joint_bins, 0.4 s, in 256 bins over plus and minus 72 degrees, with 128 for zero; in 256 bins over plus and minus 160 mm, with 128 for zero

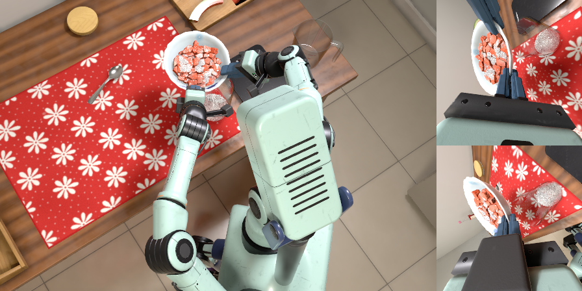R joints 51 -20 -29 121 51 57 -19, 125 -506 243, 71 -6 -70, -70 5 -71, 6. L joints -41 55 43 79 117 -34 -73, 200 -426 244, 10 -75 -66, -7 65 -75, 6. Torso joints 266. Camera 128 215 1658, -1 -33 -94, -98 -19 8

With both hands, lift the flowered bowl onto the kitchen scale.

131 140 100 117 133 149 114 0 112 138 129 117 126 123 129 0 128
